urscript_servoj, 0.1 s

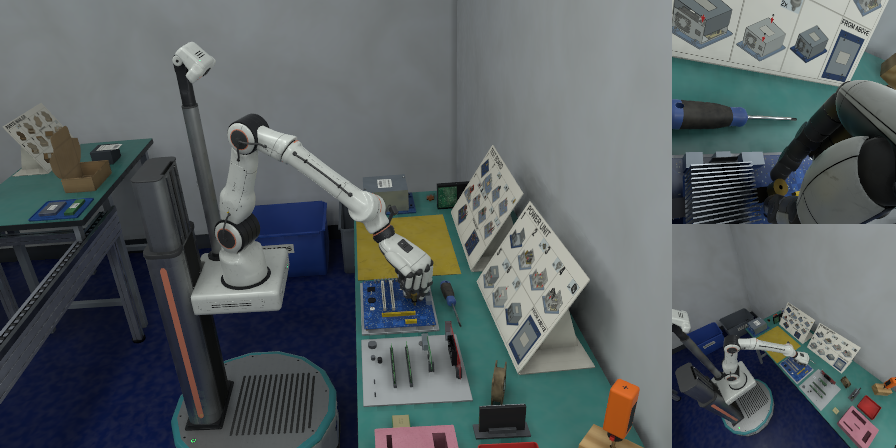R joints 26 12 111 -23 25 16, 612 -267 52, 0 0 -100, 82 -58 0, 4, tips 18 47 177, 24 82 179, 9 64 89, -14 60 80, -31 59 72. Torso joints 429. Base. Camera 513 -1717 1048, -7 89 -46, 100 3 -9
servoj([0.4473, 0.2037, 1.9367, -0.3938, 0.4331, 0.2873])
rq_move(247)
set_thumb([0.018, 0.047, 0.177])
set_index([0.024, 0.082, 0.179])
set_middle([0.009, 0.064, 0.089])
set_ring([-0.014, 0.060, 0.080])
set_little([-0.031, 0.059, 0.072])
set_torso([0.429])
set_base([0.000, 0.000, 0.0000])

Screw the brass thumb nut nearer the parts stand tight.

servoj([0.4465, 0.2040, 1.9353, -0.3969, 0.4364, 0.2898])
rq_move(245)
set_thumb([0.018, 0.046, 0.176])
set_index([0.025, 0.084, 0.179])
set_middle([0.009, 0.063, 0.089])
set_ring([-0.015, 0.060, 0.080])
set_little([-0.030, 0.059, 0.072])
set_base([0.000, 0.000, -0.0001])
